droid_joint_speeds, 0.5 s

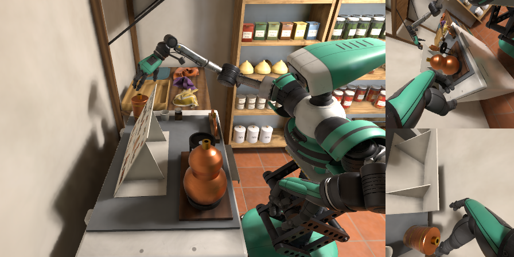R joints 105 44 -51 56 -109 81 135, 699 -387 1115, 30 -32 -90, 73 68 0, 96, tips 15 -12 123, 24 106 124, 6 106 125, -10 41 66, -22 39 60. L joints 75 107 -37 110 136 -79 -78, 402 384 1092, 42 5 -91, -13 99 0, 22, tips 15 -28 124, 24 -65 125, 7 -65 125, -10 -40 66, -21 -39 60. Torso joints 179. Base. Camera 654 693 1564, -13 -82 -55, -99 16 0

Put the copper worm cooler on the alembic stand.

[-0.11, -0.02, -0.05, -0.36, -0.15, -0.33, -0.04, 0.00, 0.000, 0.000, 0.000, 0.000, 0.000, 0.000, 0.000, 0.000, 0.000, 0.000, 0.000, 0.000, 0.000, 0.000, 0.000, 0.00, 0.00, 0.00, 0.00, 0.00, 0.00, 0.00, 0.78, 0.000, 0.000, 0.000, 0.000, 0.000, 0.000, 0.000, 0.000, 0.000, 0.000, 0.000, 0.000, 0.000, 0.000, 0.000, 0.000, 0.000, 0.000, 0.000]
